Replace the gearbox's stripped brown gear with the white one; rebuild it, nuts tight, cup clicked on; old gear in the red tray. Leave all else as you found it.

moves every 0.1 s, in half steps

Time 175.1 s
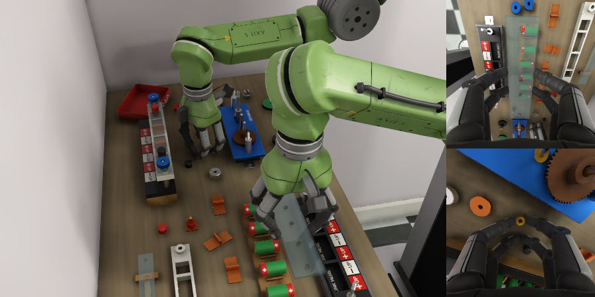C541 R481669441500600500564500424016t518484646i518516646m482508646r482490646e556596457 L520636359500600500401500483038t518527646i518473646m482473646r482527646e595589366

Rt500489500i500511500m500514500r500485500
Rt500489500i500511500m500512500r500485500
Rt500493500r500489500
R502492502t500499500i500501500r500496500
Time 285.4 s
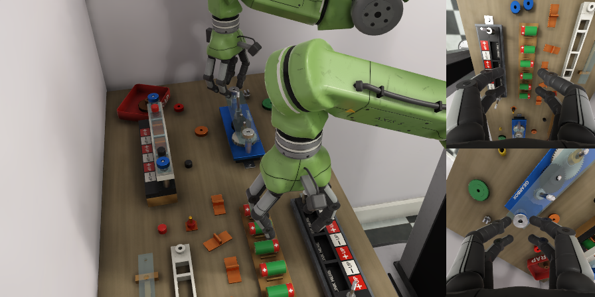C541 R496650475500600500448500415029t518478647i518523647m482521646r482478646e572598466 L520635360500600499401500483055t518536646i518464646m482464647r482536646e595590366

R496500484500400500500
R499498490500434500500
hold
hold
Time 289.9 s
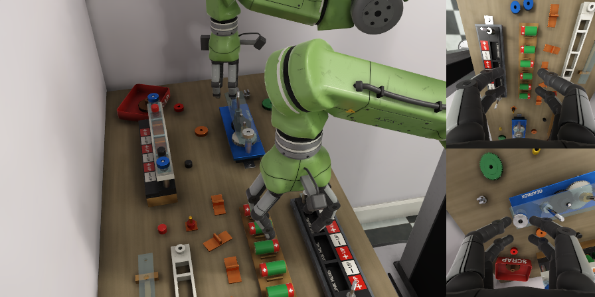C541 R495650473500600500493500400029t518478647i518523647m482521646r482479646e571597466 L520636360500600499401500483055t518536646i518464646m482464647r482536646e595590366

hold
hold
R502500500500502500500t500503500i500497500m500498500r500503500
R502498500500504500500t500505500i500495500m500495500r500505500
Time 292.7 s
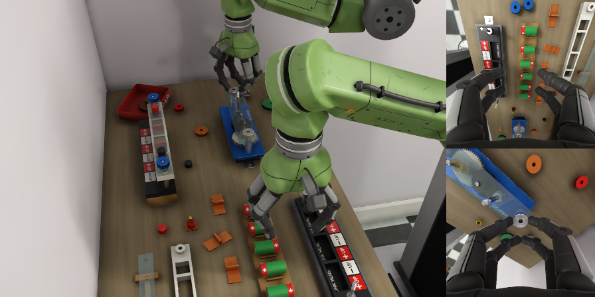C541 R502650477500600500416500555021t519482647i518519647m482508643r482493643e578600466 L520635360500600499401500483055t518536646i518464646m482464647r482536646e595590366

R487500507500398500500t500498500i500502500m500502500r500498500
R484498504500394500500t500497500i500503500m500503500r500497500
R486498501500392502500t500496499i500503499m500503500r500497500
R486498497500392502500t500498499m500505500r500495500
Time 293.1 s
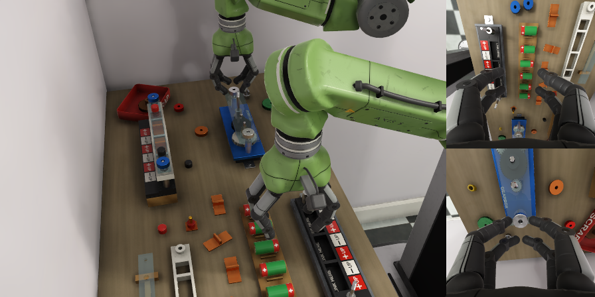C541 R499651478500600500401500483028t518478646i518522646m482511643r482490643e575599466 L520636360500600499401500483055t518536646i518464646m482464647r482536646e595590366

R487498495500392500500t500499500i500500499m500508502r500491502
R487498491500392500500i500500501m500509503r500491503
R489498489500392500500m500508503r500492503
R491498487500394500500r500495502
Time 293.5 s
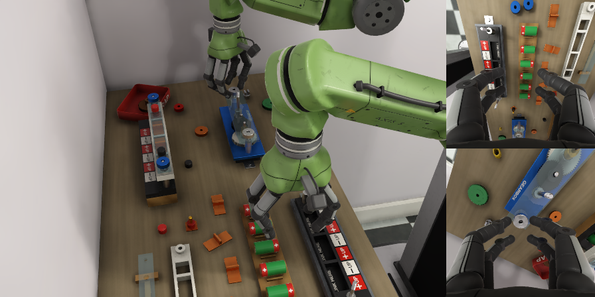C541 R496650476500600500440500420029t518478647i518523647m482520646r482481646e572598466 L520635360500600499401500483055t518536646i518464646m482464647r482536646e595590366

R494500484500394500500m500503501r500497501
R496498484500400502500
R501498490500434502500
R502498496i500500499r500499500
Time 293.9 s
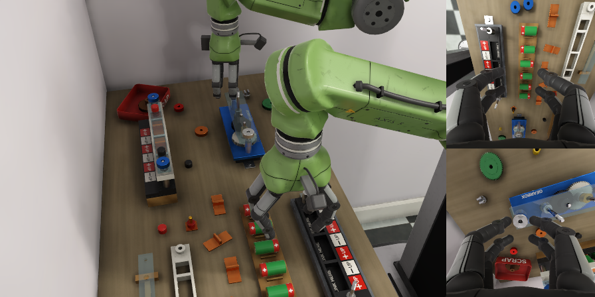C541 R495650473499600500493500400029t518478647i518523647m482522646r482479646e572597466 L520635360500600499401500483055t518536646i518464646m482464647r482536646e595590366

R502500500500496500500
hold
hold
R502500500500504500500t500503500i500498500m500498500r500502500
R502498500500506500500t500505500i500496500m500496500r500504500
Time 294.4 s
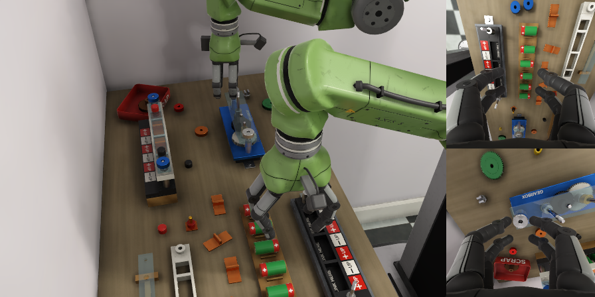C541 R495651473500600500493500400028t518478647i518522646m482521646r482478646e572597466 L520636360500600499401500483055t518536646i518464646m482464647r482536646e595590366

R502498502500506500500t500505500
R502498502500506500500t500504500i500496500m500496500r500504500
R504498500500506500500t500502499i500499500m500499500r500501500
R504498502500512500500t500506498i500492498m500493498r500507498
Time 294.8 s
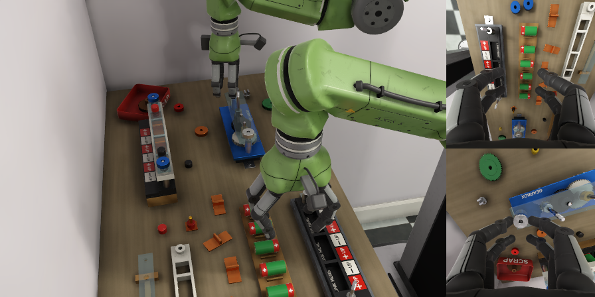C541 R495650474500600500488500401022t518482647i518520647m482517646r482483646e572597466 L520635360500600499401500483055t518536646i518464646m482464647r482536646e595590366

R505500506500544500500t500511495i500485494m500487495r500513495
R505500512500580500500t500513494i500481492m500484493r500516493
R507498513500600500500t500511496i500484494m500491496r500509496
R510498515500604500500t500511496i500483494m500495498r500505498
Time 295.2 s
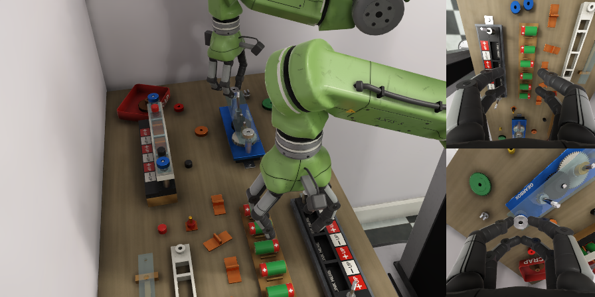C541 R496651475500600500445500417019t518484646i518518646m482506642r482494642e572598466 L520635360500600499401500483055t518536646i518464646m482464647r482536646e595590366

R513498513500606500500
R515498511500606500500
R517498506500606500500
R518498502500606500500
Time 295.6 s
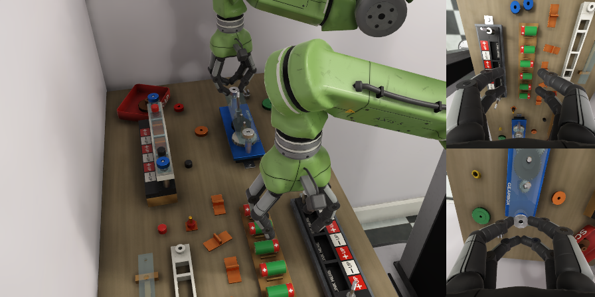C541 R499651478500600500403500477018t518484646i518518646m482506642r482494642e575599466 L520636360500600499401500483055t518536646i518464646m482464647r482536646e595590366

R518498500500606500500
R518498496500604500500
R518498494500604500500
R515498492500598500500
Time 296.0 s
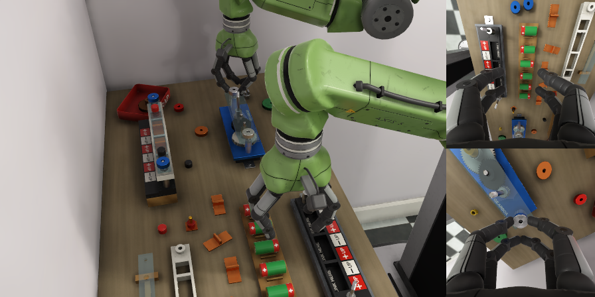C541 R502651477500600500412500548018t518483646i518518646m482506642r482494642e578600466 L520635360500600499401500483055t518536646i518464646m482464647r482536646e595590366

R512498495500564500500
R506498497500526500500
hold
hold
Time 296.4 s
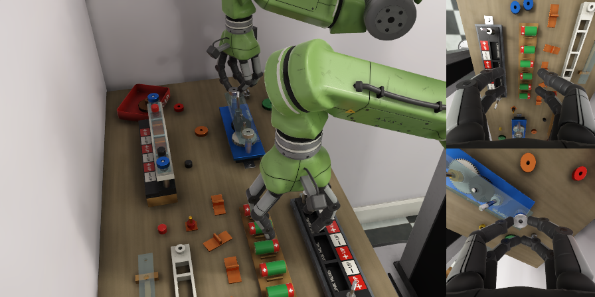C541 R503651476500600501430500571018t518483646i518517646m482506642r482494642e579600466 L520636360500600499401500483055t518536646i518464646m482464647r482536646e595590366

Rt500509497i500488496m500497499r500503499
R500498502500490500500t500503499i500496499m500499500r500501500
R496498504500454500500t500499500i500501500m500501500r500499500
R491500507500416500500t500499500i500501500m500501500r500499500
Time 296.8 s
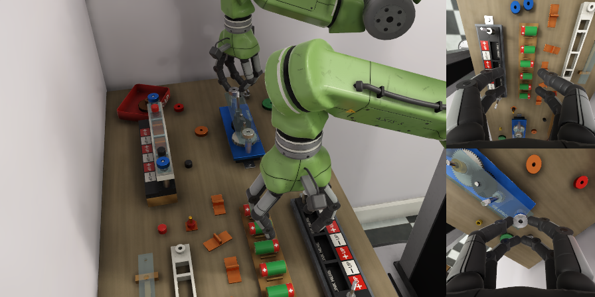C541 R502651477500600501417500555021t518482647i518519646m482507643r482493643e578600466 L520635360500600499401500483055t518536646i518464646m482464647r482536646e595590366

R489500507500398500500t500498500i500502500m500502500r500498500
R486498505500394500500t500498500i500501500m500503500r500497500
R486498501500392500500t500497499i500502499m500503500r500497500
R484498498500392500500t500498499
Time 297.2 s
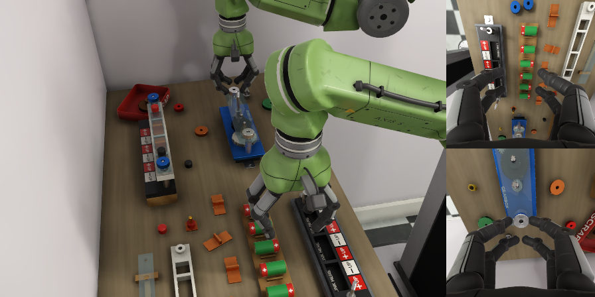C541 R499651478500600500401500483026t518479646i518521646m482510642r482490642e575599466 L520636360500600499401500483055t518536646i518464646m482464647r482536646e595590366

R485498493500392500500t500499500i500501500m500507502r500493502
R487498491500392500500m500508503r500493503
R491498489500394500500m500509503r500492503
R491498487500394502500t500499500m500506502r500494502
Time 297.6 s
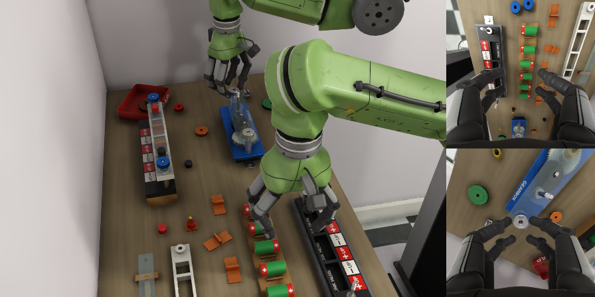C541 R496651476500600500440500420027t518478646i518522646m482518645r482482645e572598466 L520635360500600499401500483055t518536646i518464646m482464647r482536646e595590366

R494500484500394502500m500504501r500495501
R497498486500400500500m500503501
R499498490500434500500r500498501
hold
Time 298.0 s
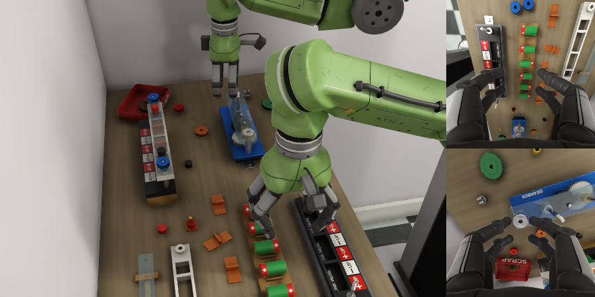C541 R495651473500600500493500400028t518478646i518522646m482521646r482478646e572597466 L520635360500600499401500483055t518536646i518464646m482464647r482536646e595590366

R504500500500496500500
hold
hold
R500498500500502500500t500502500i500498500m500498500r500503500
R500498500500504500500t500504500i500496500m500495500r500505500
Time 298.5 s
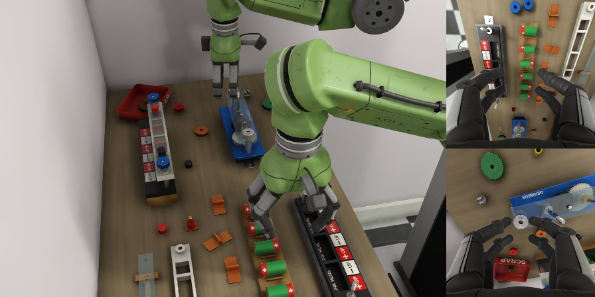C541 R495651473500600500493500400028t518478646i518522646m482521646r482478647e572597466 L520635360500600499401500483055t518536646i518464646m482464647r482536646e595590366

R502498500500506500500t500504500r500505500
R502500502500506500500t500504500i500496500m500495500r500504500
R502500502500506500500t500501500i500499500m500498499r500502499
R502498502500512500500t500505498i500492497m500493497r500508497
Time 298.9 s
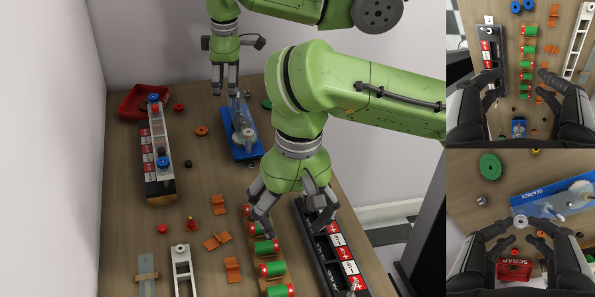C541 R495651474500600500489500401021t518482646i518519647m482516646r482483647e572597466 L520635360500600499401500483055t518536646i518464646m482464647r482536646e595590366

R505498506500546500500t500509496i500485494m500487494r500514494
R507500511500582500500t500511495i500482493m500485494r500516493
R510498515500600500500
R511498513500604500500t500511496i500482493r500507497
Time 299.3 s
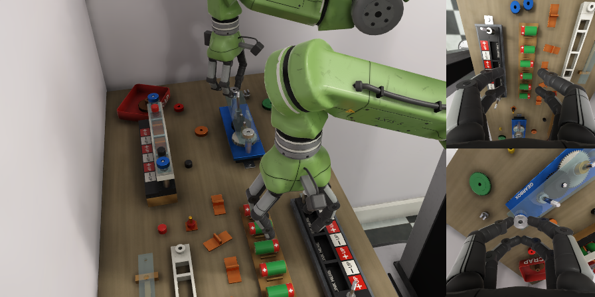C541 R496651476500600500445500417018t518483645i518517646m482506642r482494642e572598466 L520636360500600499401500483055t518536646i518464646m482464647r482536646e595590366

R515498511500606500500
R517498508500606500500
R517498506500604500500
R518498504500604500500
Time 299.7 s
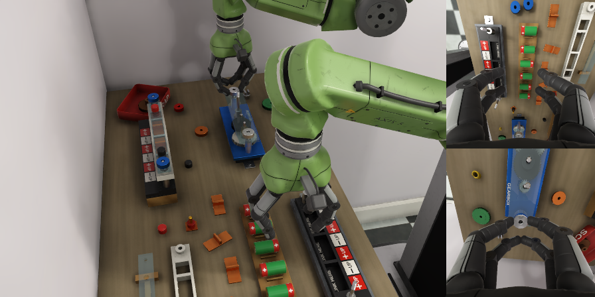C541 R499651477500600500403500477018t518483646i518517646m482506642r482494642e574599466 L520636360500600499401500483055t518536646i518464646m482464647r482536646e595590366

R518498500500606500500
R518498498500606500500
R518498494500606500500
R515498492500598500500
